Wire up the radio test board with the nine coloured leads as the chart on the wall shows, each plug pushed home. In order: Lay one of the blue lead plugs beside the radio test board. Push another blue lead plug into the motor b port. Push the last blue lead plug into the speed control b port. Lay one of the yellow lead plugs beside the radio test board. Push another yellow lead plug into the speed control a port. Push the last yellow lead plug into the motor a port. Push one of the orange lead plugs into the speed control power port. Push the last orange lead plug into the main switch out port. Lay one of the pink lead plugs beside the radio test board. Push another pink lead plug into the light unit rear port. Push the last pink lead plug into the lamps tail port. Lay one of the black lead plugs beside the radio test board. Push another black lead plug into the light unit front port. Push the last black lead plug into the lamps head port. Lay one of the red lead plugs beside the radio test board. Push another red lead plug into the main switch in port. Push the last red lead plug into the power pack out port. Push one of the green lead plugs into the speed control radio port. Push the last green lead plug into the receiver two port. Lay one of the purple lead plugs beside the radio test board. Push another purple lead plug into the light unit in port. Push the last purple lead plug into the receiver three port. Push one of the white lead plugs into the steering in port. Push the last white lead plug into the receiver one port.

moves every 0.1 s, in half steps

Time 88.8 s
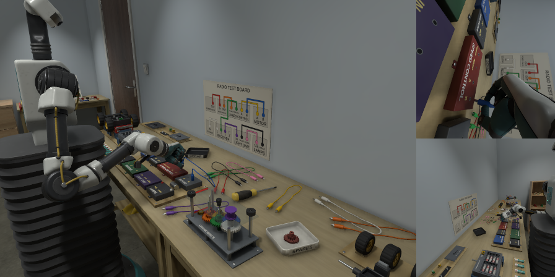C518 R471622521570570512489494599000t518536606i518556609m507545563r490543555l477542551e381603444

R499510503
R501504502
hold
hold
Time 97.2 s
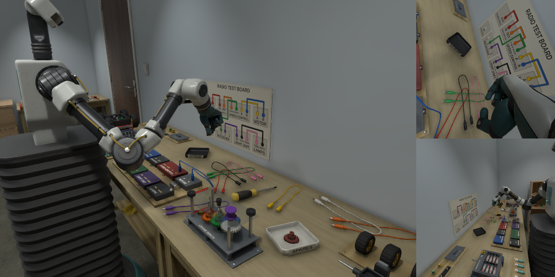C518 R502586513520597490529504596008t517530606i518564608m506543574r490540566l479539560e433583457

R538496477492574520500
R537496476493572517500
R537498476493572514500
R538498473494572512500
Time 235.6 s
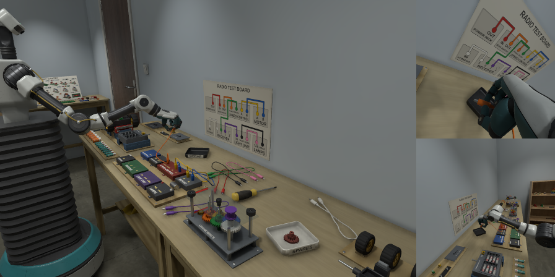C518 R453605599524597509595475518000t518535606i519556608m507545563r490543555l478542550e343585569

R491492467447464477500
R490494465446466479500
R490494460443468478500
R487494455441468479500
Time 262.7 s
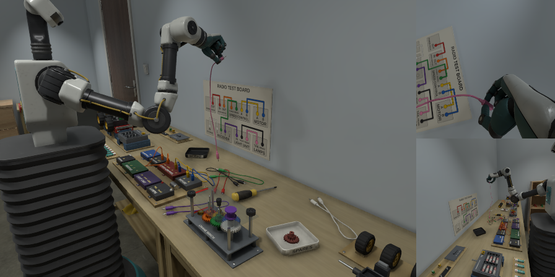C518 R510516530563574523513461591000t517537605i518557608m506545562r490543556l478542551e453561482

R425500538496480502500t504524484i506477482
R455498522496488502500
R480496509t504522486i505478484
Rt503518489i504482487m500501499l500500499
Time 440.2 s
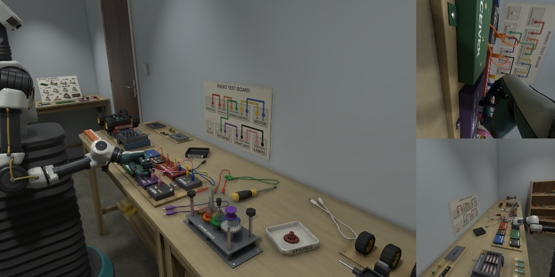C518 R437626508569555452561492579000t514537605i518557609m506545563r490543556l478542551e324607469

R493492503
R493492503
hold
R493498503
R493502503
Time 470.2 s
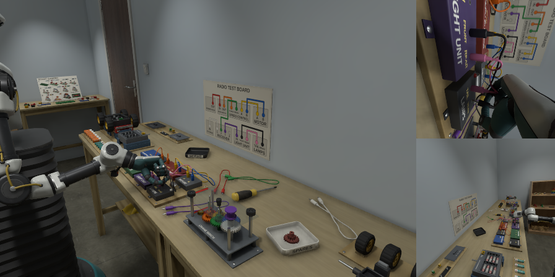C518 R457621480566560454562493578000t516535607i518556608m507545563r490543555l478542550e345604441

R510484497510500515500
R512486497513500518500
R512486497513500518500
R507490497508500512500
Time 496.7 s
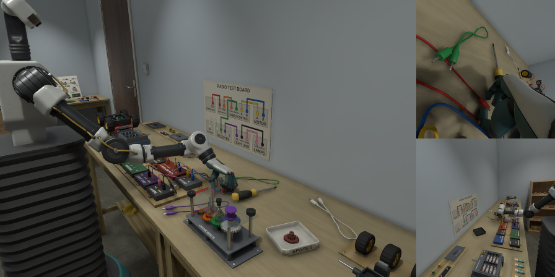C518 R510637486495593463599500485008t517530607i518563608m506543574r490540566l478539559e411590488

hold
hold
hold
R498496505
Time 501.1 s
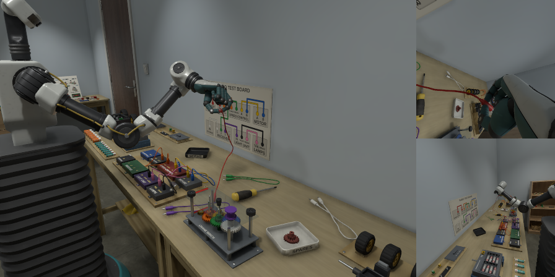C518 R510554487523580444595469495000t518536606i518557608m506545562r490543556l478542550e421577493

R494350501497492490500
R493362499498482492500
R492376497501470493500
R487402504500460496500
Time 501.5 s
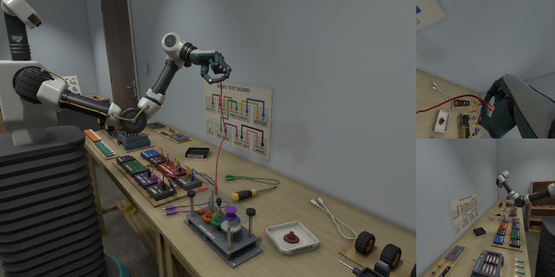C518 R510528487535578449593464509000t518536606i518557608m506545562r490543556l478542550e428564497

R482422518501450497500t502513492i503487492
R470442539501440497500t502516491i503485491
R457458563503432496500t503518489i504483489
R445468584503426496500t503520487i505481487
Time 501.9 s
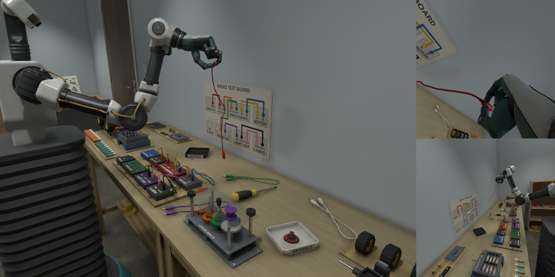C518 R506519494552577465583462541000t518536606i518557608m506545562r490543556l478542550e430560492

R438480598502424499500t503522485i505479484
R435488609502424499500t503524483i505477482
R432494617502424499500
R433498614500428500500
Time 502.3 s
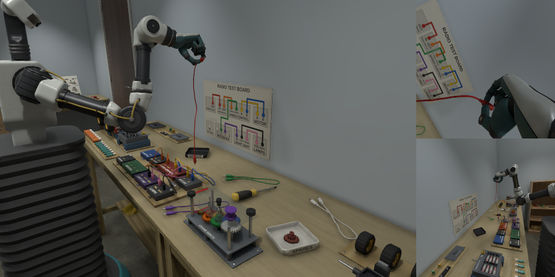C518 R492516519565576500546461580000t517537605i519556608m506545562r490543556l478542550e430561488

R435500611499430498500
R446500595499438498500
R455500582499448498500
R468498558501464497500
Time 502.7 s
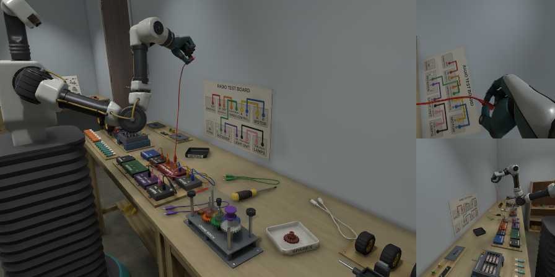C518 R482516538562575523511463592000t517537605i519557608m506545562r490543556l478542550e430562490

R483498530502482499500
Rt504522486i504478484
Rt504518489i504482487m500500499r500500499
Rt503514492i503485490m500501498r500501498l500501499
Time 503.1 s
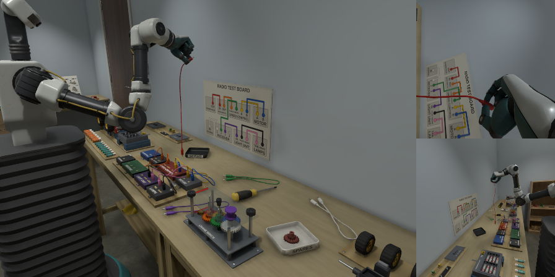C518 R481516540561575527506462592000t517537605i519557608m506545562r490543555l478542550e430562491

R496496502t502511494i502488493m500500499r500501499
Rt502511494
Rm500499501r500499501l500499501
hold
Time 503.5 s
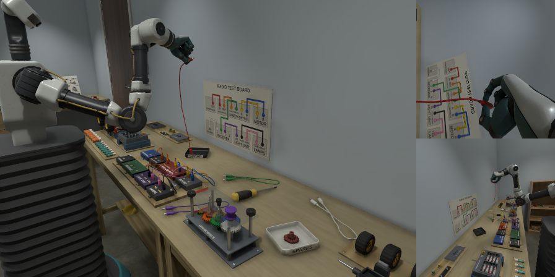C518 R481516540561575527506462592000t516536605i522556609m506545561r490543555l478542550e430562491

hold
B501503500
B502511500
B504522500
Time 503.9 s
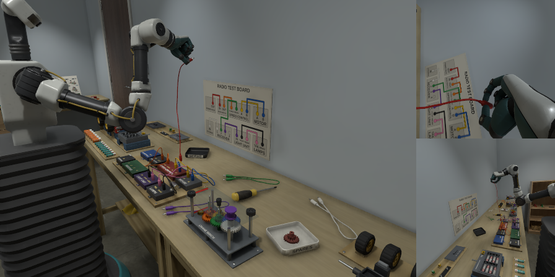C518 R481517542560575527507462592000t516536605i522556609m506545562r490543555l477542550e429562493

B506533500
B508542500
B509550500
B510556500
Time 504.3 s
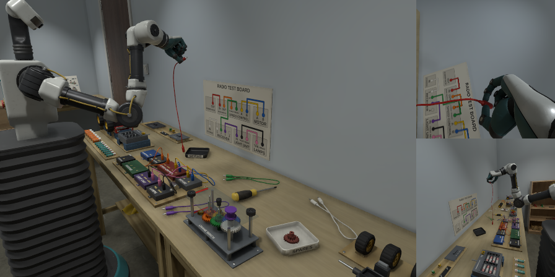C518 R471516561561575527506462592000t516536605i522556609m506545562r490543555l477542550e422562510

B511561500
Rt504511494i499488492m500500501l501500500 B512565500
B513568500
R496496502 B513568500
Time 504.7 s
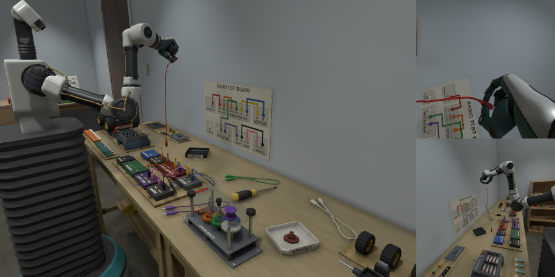C518 R460516586560575527506462592000t517536605i521556608m506545563r490543556l478542550e410562534

B513567500
B512564500
B511559500
B510553500
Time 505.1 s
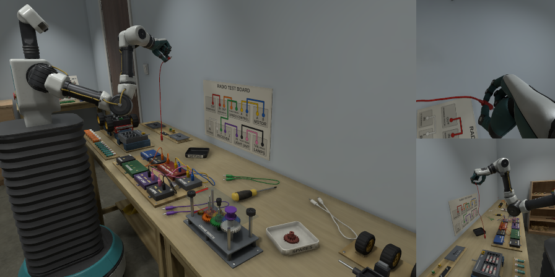C518 R449516611561575527506462592000t517536605i520556608m506545563r490543556l478542550e399562558

B508545500
B506537499
B505528499
B503517500
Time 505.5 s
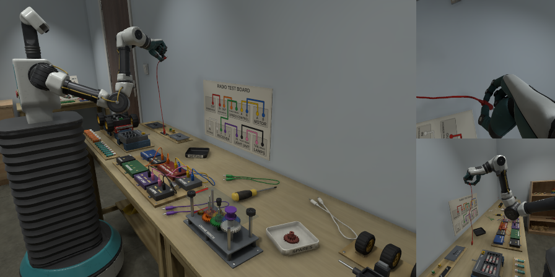C518 R442516623561575526507462592000t517536605i520556608m506545563r490543556l478542550e392562572

B501507501
hold
hold
hold
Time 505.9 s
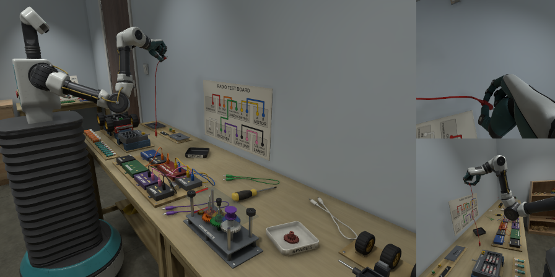C518 R442516623560575527507462592000t517536605i520556608m506545563r490543556l478542550e391562574

hold
hold
R495496503
hold
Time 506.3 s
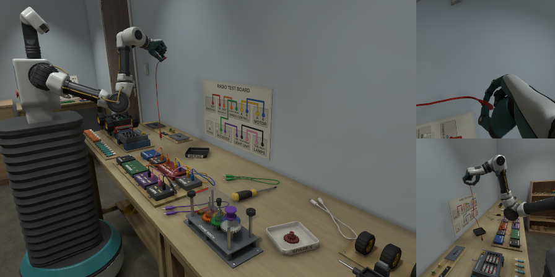C518 R442516625561575527506462592000t517536605i520556608m506545563r490543556l478542550e391562575

hold
hold
hold
hold
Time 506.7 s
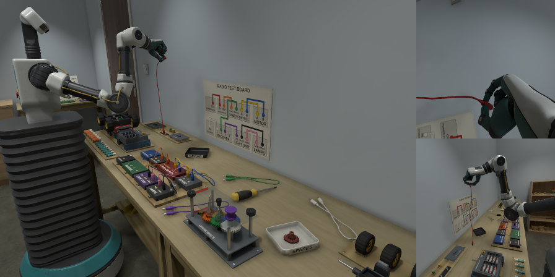C518 R442517624560575527506462592000t517536605i520556608m506545563r490543556l478542550e391562574

hold
R500526496500502500500
R504562489
R506598484500502500500
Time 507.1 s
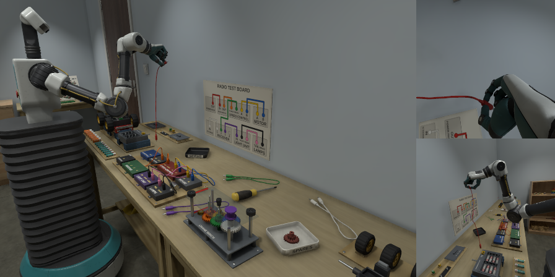C518 R443525623561575526507462592000t518536605i520556608m506545563r490543556l478542550e389566570

R508612479501504502500
R514620469501510506500
R520618459499516512500
R526612448498522514500
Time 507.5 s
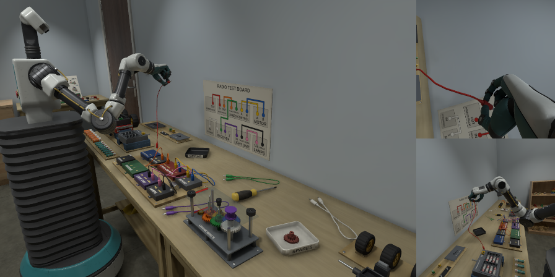C518 R447549616558578521517463591000t518536605i520556608m506545563r490543556l478542550e380578549

R529610440497530517500
R533608431496536520500
R537604429494538520500
R540600426494540520500
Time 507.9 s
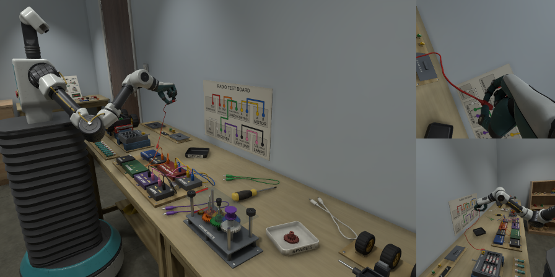C518 R454572601550586506543469585000t518536606i520556608m506545563r490543556l478542550e372582536

R539596424493542519500t503513494i501487492
R538590426492542520500
R535584430491538518500t503515492i502486491
R539586428490538516500t503517490i504485490
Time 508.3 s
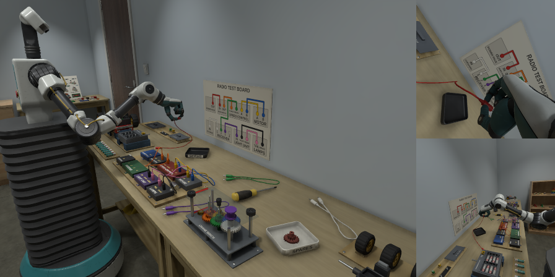C518 R462591585538592489568481571000t518536606i518556608m506545563r490543556l478542550e368585534

R541592423487538515500t503520488i504482488
R542594422485538516500t503522486i504480485
R542596420485536514500t503524484i505479483
R542598420485532511500t503524483i505478482
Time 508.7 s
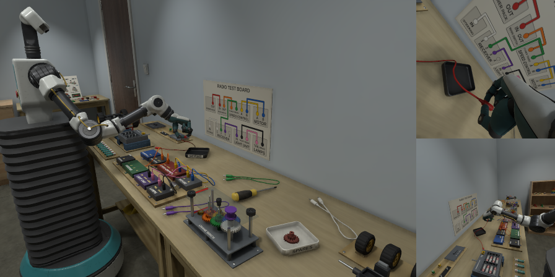C518 R470611568522593472585495552000t518537606i519556608m506545563r490543556l478542550e368588540

R538596422486526509500i505477482
R533582431491516504500
R527566441
R526554443
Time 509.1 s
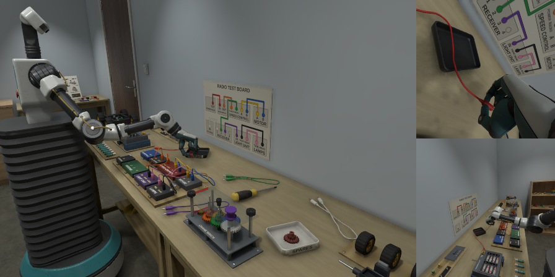C518 R476626556516593466590500543000t518537606i519557608m506545563r490543556l478542550e369588544

R527550441
R525540446
R520528457
R508512476
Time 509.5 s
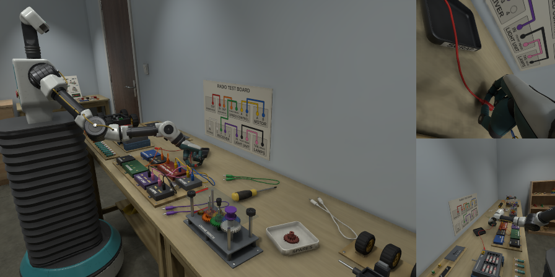C518 R482636544516593466590500543000t518537606i519557608m506545563r490543556l478542550e373585545

Rt503520487i505480485m500500499
Rt502516491i503484489m500501498r499501499l500501499
Rt502512493i503487492
Rt501511494i502488493
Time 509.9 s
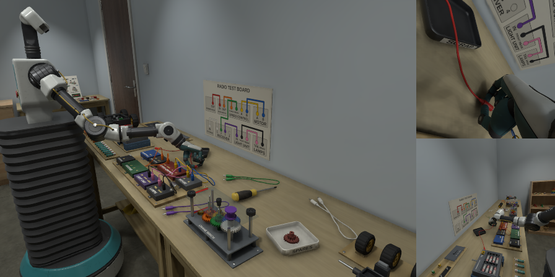C518 R482636544517592466590500544000t518536606i519557608m506546561r489544555l478543550e373585545

R498496501m500500501l500499501
hold
Rt502510495r500500501
Rt502505498i496494496r500499500
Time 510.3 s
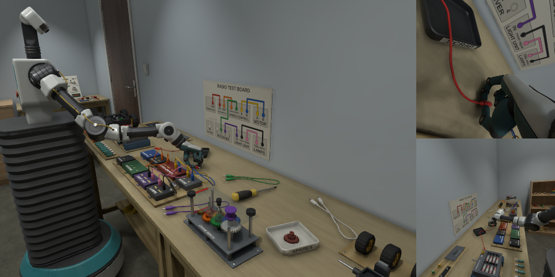C518 R482636544517592466590500544000t516536606i526555608m506546562r489544555l477542550e373585545

Rt501499500i499501500m500500499r500500499l500501499
Rt501497500i500503500r500500499
Rt501496501i501504500
Rt500493500i499509500m500499504r500499502l501498503
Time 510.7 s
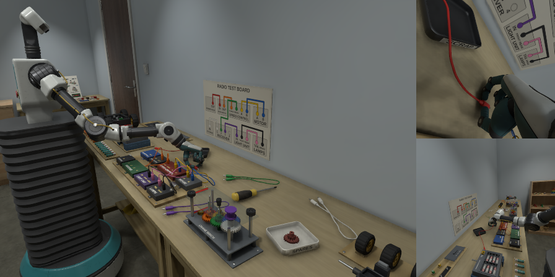C518 R482636544517592466590500544006t517532606i525560608m506546561r490543555l477543550e373585545

Rt501495501i497508500m500499505r500498506l501497505
Rt501498500i495504500m500497508r500498505l501499505
Rm500498508r500499506l501498504
Ri497499499m500500506l501499505
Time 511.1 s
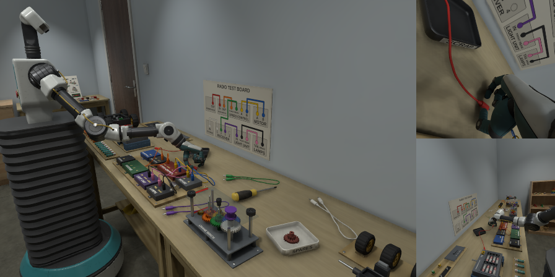C518 R482636544517592466590500544010t518529607i520565608m506543571r490541562l478539556e373585545

Rm500501504r500501503
Ri498500500r500500502l501500502
Ri499500500r500500502l501500501
Ri499500500m500500501
R497486499t500501500i500499500r500499502
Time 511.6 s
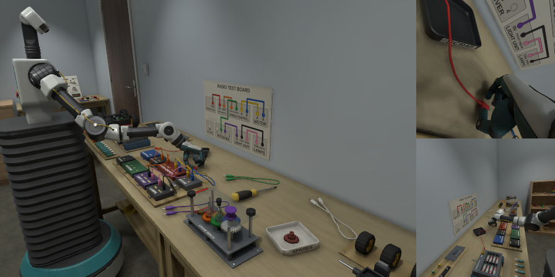C518 R482636544517592466590500544011t518529606i518565608m506544574r490541565l479539559e373585545

R498458501t500504498i500496498m500500499r500499500l500500499
R498424501t500501500i500499500m499500500r500499501l500500501
R496394502t500504499i501496499m500500499r500500499l500500499
R494380501t500499501i500501501m500500501r500500501l500500501
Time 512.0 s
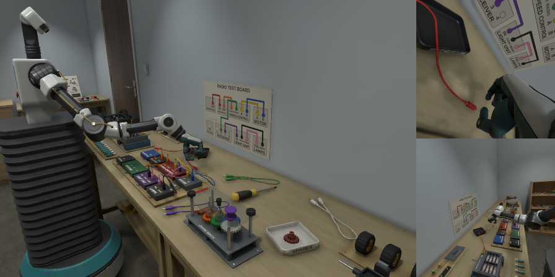C518 R482627544517592466590500544007t518531606i518563607m506543573r490540566l479539559e373582540

R496378500503502501500
R495384504
R487396515506498504500
R476406529512494507500
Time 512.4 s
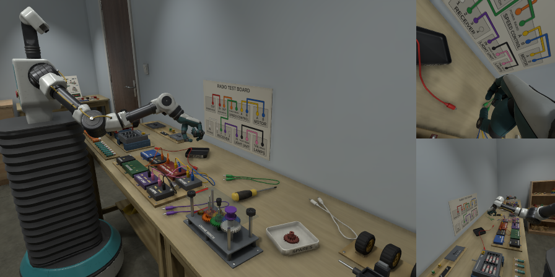C518 R481602545516593468590499543008t518530606i518564608m506543574r490540566l478539560e376576535

R459418548519490513500
R446432568527486518500
R434448585531480523500
R430464594533476527500
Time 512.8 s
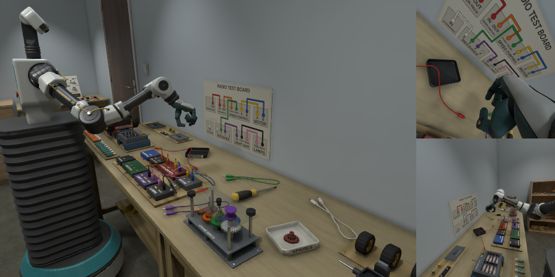C518 R471588558508598484586502552008t518530606i518564608m506543574r490540566l478539560e377570530

R424478601534474530500
R425486602534472530500
R429494598532472529500
R432500595531472527500
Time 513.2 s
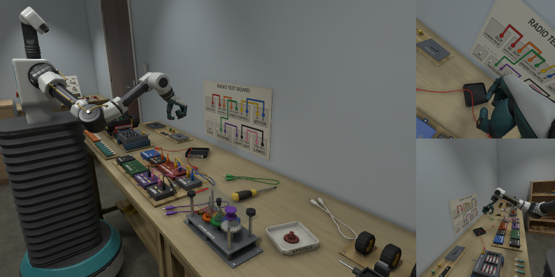C518 R456586578489599505574504567008t518530606i518564608m506543574r490540566l478539560e378569529

R429510598529470528500
R428518599527468529500
R428530601526468527500
R434544594524470526500
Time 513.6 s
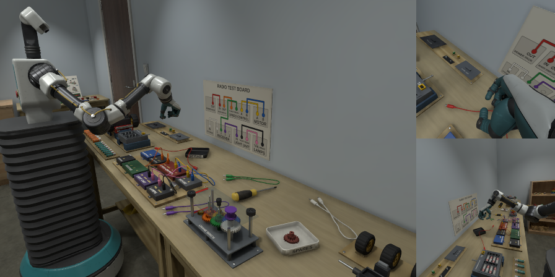C518 R443588596470594518559504581008t518530606i518564608m506543574r490540566l478539560e378575537

R447560574519474522500
R458576556516480515500
R475590532511490508500
R487598515504496503500
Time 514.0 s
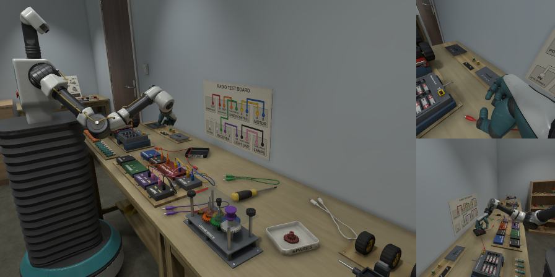C518 R433604611454586523544499590008t518530606i518564608m506543574r490540566l478539560e375583546

R495596503
R496586502
R497570499497500499500
R498550501
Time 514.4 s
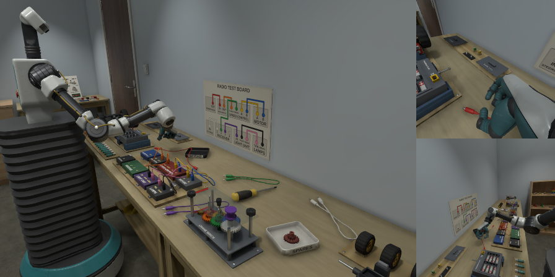C518 R432622611453586523543500590008t518530606i518564608m506543574r490540566l478539560e371588550

R498524501
R498506501
hold
hold
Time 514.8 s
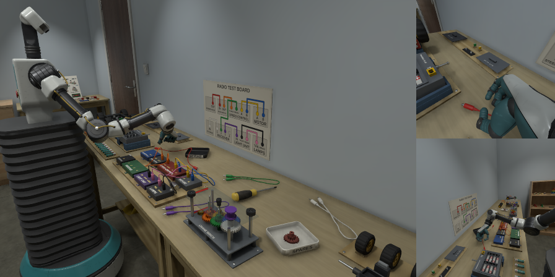C518 R432626611454586522543500590008t518530606i518564608m506543574r490540566l478539560e371589551

R482514509
R466532516500502500500
R459540520
R464534517
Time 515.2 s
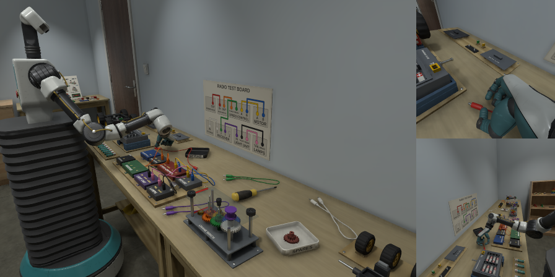C518 R427632614454586522544500590008t518530606i518564608m506543574r490540566l478539560e366593551

R477528511
R489524505
R495512503
R493504503
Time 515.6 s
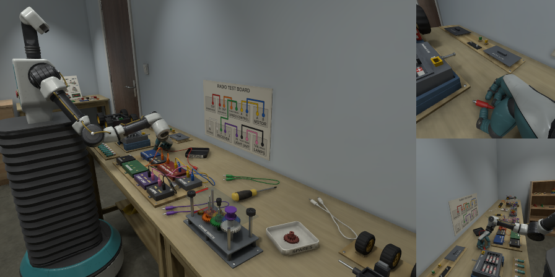C518 R425637615454586523544500590008t518530606i518564608m506543574r490540566l478539560e364595552

R493498503
hold
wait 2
R497500499t499505500i500495500
R497504499
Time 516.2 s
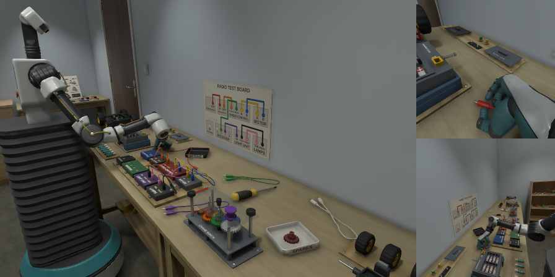C518 R424637615454586522544500590007t518531606i518563608m506543574r490540566l478539560e363595552

Rt500504500i501495500
Ri500495500
Rt501501498i501496498r500500499l501500499
Rt502512493i503487492m500500497r500500497l501500498
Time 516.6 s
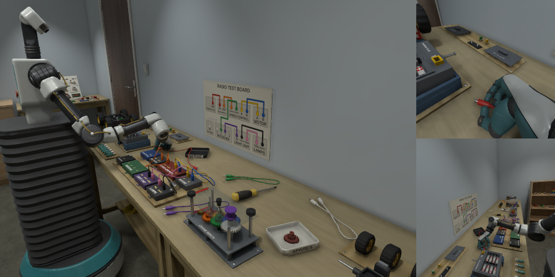C518 R424638615454586523544500590002t518534606i518558608m506543574r490540566l479539560e363596553

Rt503522486i505479485l501500497
Rt502519489i502482488m500500497r500500497
Ri501481487m500500497r500500497l501500497
Rt502516491i502484490m500500497r500500497
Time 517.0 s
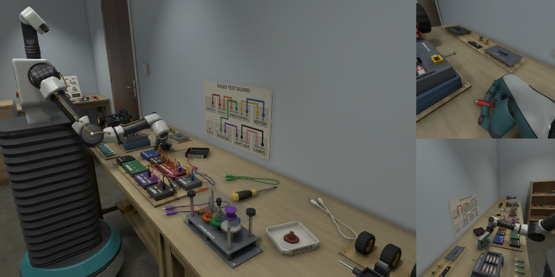C518 R424638615454586522544500590000t517535606i519557607m506544571r490540563l479539557e363596553

R498496501t502512494i502488493m500500497r500500497l500500498
R498492501t502514492i502485491m500500497r500500497l500500498
R498484501t502517490i503483489m500500497l500501498
R496476502t502513493i503487492m500500497r500501497l500501498
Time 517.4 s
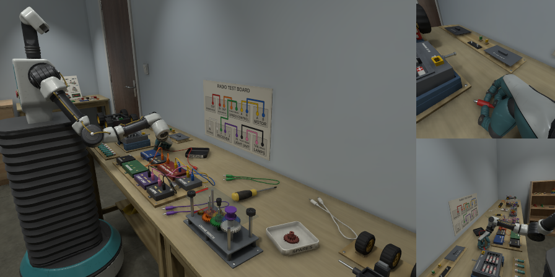C518 R424637615454586522544500590000t517535606i519557608m506544566r490540559l479539553e363595552

R496466502t502511494i502489493m500500497l500501498
R496460502m500501498
R498470501t501511494m500501498r500501499l500501499
hold
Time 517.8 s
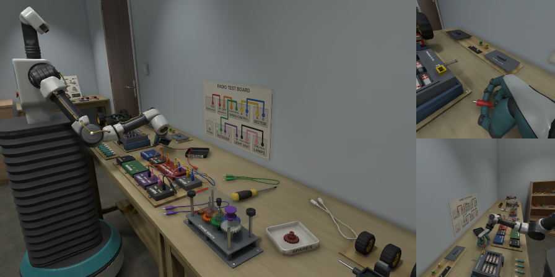C518 R424631615454586522544500590000t517535606i522557608m506544563r490541557l478541552e364595551

hold
Rt503511494r499501499l500501499
hold
R497478499504502500500
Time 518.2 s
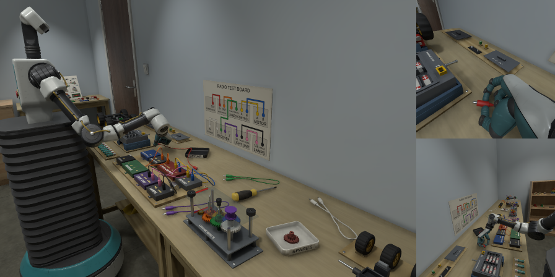C518 R424631615454586522544500590000t516535606i523556608m506545562r490542556l478542551e364594551

R497448499509504500500
R498414496514506502500
R498386496517506503500
R496370497520504504500t504513492i499488493r500501500
